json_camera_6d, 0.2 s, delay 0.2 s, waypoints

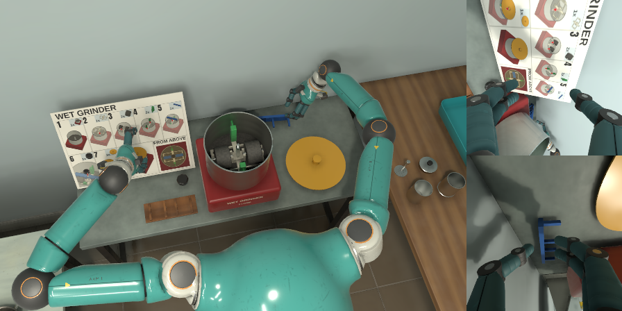R 209 -172 1591, -47 47 75, 12 87 -47, 32, tips 0 -25 145, 12 24 146, -12 24 147. L -289 -27 1289, 5 -37 93, -13 -92 -36, 81, tips 0 50 145, 12 -49 147, -12 -49 147. Base. Camera 1402, 1 -46 -89
{"right": {"position": [0.209, -0.172, 1.591], "rotation": [0.872, 0.136, 0.470, 0.119, 0.873, -0.473], "gripper": 0.032, "thumb": [0.000, -0.025, 0.145], "index": [0.012, 0.024, 0.146], "middle": [-0.012, 0.024, 0.147]}, "left": {"position": [-0.289, -0.027, 1.289], "rotation": [-0.990, 0.103, 0.092, -0.130, -0.922, -0.365], "gripper": 0.081, "thumb": [0.000, 0.050, 0.145], "index": [0.012, -0.049, 0.147], "middle": [-0.012, -0.049, 0.147]}, "base": [0.000, 0.000, 0.000]}

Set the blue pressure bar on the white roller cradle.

{"right": {"position": [0.194, -0.163, 1.610], "rotation": [0.876, 0.142, 0.461, 0.103, 0.879, -0.465], "gripper": 0.032, "thumb": [0.000, -0.025, 0.145], "index": [0.012, 0.024, 0.146], "middle": [-0.012, 0.024, 0.147]}, "left": {"position": [-0.288, -0.027, 1.289], "rotation": [-0.990, 0.104, 0.092, -0.131, -0.922, -0.365], "gripper": 0.082, "thumb": [0.000, 0.050, 0.145], "index": [0.012, -0.049, 0.147], "middle": [-0.012, -0.049, 0.147]}, "base": [0.000, 0.000, 0.000]}
